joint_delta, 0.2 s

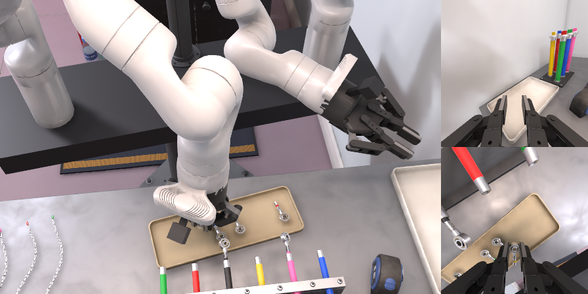R joints 18 39 -27 87 22 61 92, 477 -57 881, 0 -5 -100, -60 -80 4, 17. L joints 81 47 38 135 -103 -51 18, 452 298 956, 69 68 -22, 67 -73 -15, 25. Camera 835 -104 1609, -56 13 -82, 23 97 -1

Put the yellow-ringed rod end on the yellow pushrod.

R529503527477485519413492
